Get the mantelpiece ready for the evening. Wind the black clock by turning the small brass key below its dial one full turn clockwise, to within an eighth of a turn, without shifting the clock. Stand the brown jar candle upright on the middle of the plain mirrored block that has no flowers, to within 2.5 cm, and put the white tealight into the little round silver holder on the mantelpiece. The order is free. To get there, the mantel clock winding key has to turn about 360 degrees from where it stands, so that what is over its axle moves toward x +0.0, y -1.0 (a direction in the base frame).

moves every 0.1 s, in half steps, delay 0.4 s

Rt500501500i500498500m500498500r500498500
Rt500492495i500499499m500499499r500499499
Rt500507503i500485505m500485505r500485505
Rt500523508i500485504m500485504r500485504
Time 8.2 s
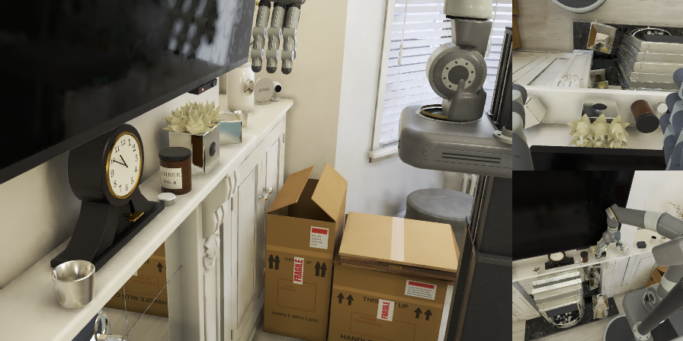C520 R516535521500600500473500404152t500408676i530590678m500590678r470590678e612447536

Rt500522508i500485504m500485504r500485504
Rt500523507i500485503m500485503r500485503
Rt500523505i500485502m500485502r500485502
Rt500522504i500485502m500485502r500485502
Rt500518502i500485501m500485501r500485501
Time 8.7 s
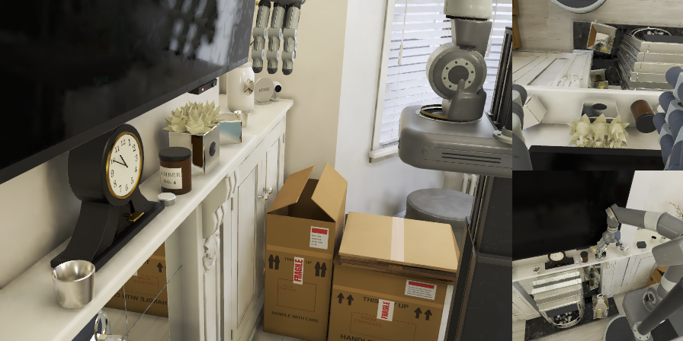C520 R516535521500600500473500404144t500412678i530579681m500579681r470579681e612447536

Rt500512501i500485501m500485501r500485501
Rt500509500i500485500m500485500r500485500
Rt500509499i500485499m500485499r500485499
Rt500509499i500485499m500485499r500485499
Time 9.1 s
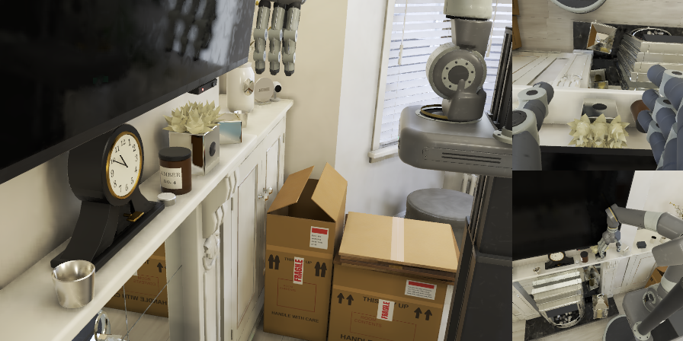C520 R516535521500600500473500404099t500439685i530562684m500562684r470562684e612447536

Rt500509498i500485498m500485498r500485498
R498508492498496501500t500509498i500485498m500485498r500485498
R491518482497490502500t500509497i500485497m500485497r500485497
R485536464493478504500t500509497i500486497m500487497r500486497
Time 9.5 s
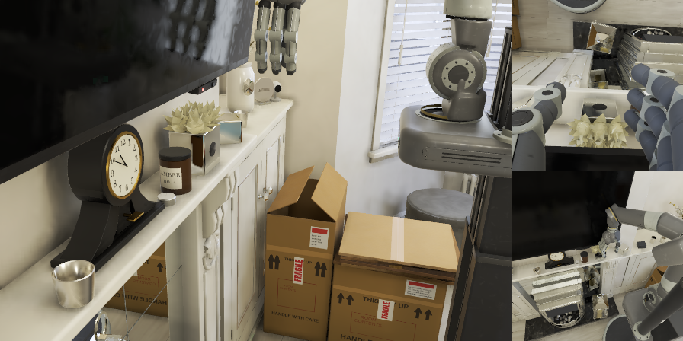C520 R516535521500600500473500404069t500452686i530544685m500544685r470544685e612447536

R476558446488464507500t500509497i500486496m500490497r500486496
R471570433484460512500t500509496i500486495m500493497r500486495
R469574427483460515500t500509496i500486495r500486495
R469572427482460516500t500508495i500487494r500487494
